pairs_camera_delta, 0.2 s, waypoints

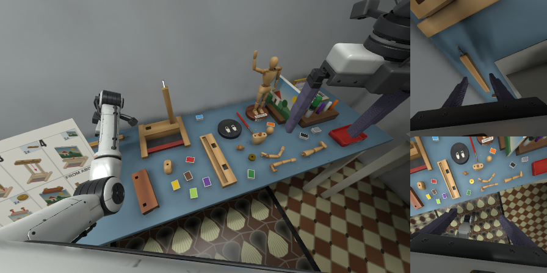R 261 -19 354, 0 63 78, 100 7 -6, 128. L -444 6 696, -54 47 70, 6 85 -52, 64. Base. Camera 607, 0 -63 -78

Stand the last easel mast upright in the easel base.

R: position x=+0 y=+0 z=+0 | L: position x=-26 y=+1 z=-5 rotation rx=-3.5 ry=-3.5 rz=-7.5 | base forward=+0 left=+0 turn_left=+0.0
